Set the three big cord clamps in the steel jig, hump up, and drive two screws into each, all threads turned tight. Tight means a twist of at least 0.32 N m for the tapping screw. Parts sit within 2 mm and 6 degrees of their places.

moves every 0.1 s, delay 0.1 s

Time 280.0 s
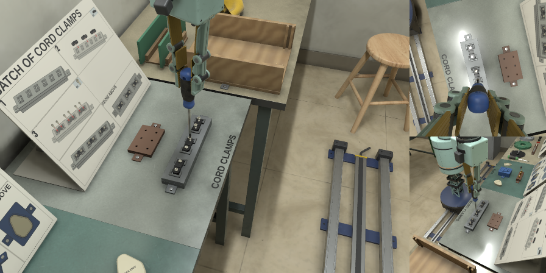C546 R489627419500600500430500572032e533474333

R501505499500525500500
R500505500500510500500
hold
hold
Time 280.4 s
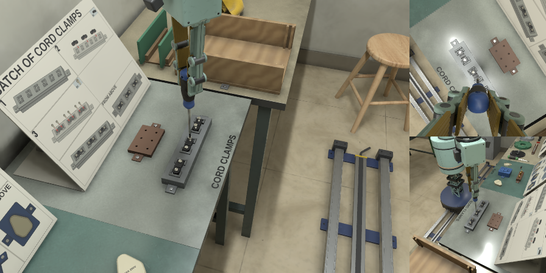C546 R489627418500600500448500585032e533474333

R500505499500517500500
R501505499500534500500
R501505498500532501500
R500504499500517500500
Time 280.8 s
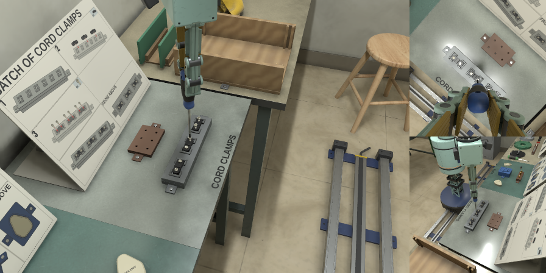C546 R490627418500600500480500598032e533473333

R500504500500505500500
hold
hold
R500504499501518500500
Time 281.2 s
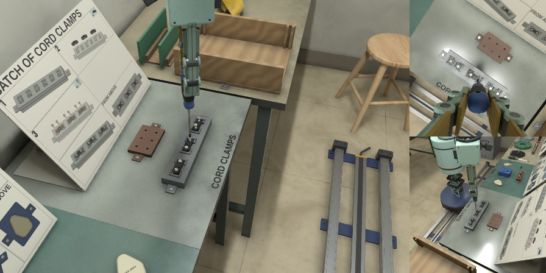C546 R490627418500600500484500599032e533474333

R500504498501535500500
R500505498500540500500
R500505499500540500500
R499505498500541500500
